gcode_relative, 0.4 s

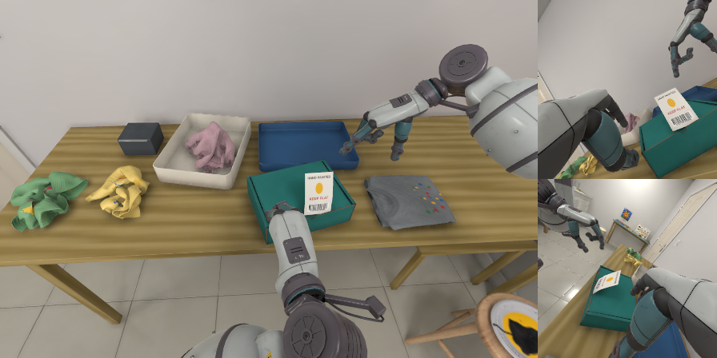R 699 -313 999, 0 13 -99, 9 99 13, 83, tips 21 -13 152, 22 127 153, 8 55 93. L 504 -57 963, 63 13 -76, -75 -16 -65, 32, tips 21 -22 153, 21 -94 154, 9 -54 93. Base. Head -5 46. Camera 201 -7 1435, 70 -6 -72, -8 -100 0

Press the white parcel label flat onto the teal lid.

T1 G91 G1 X-2.7 Y21.3 Z0.0 A-2.9 B5.9 C-14.4 S55.2
T1 M100 (thumb) 0.2 12.1 0.0
T1 M100 (index) 0.1 -14.0 0.0
T2 G91 G1 X0.0 Y0.0 Z0.0 A0.0 B0.0 C0.0 S32.6
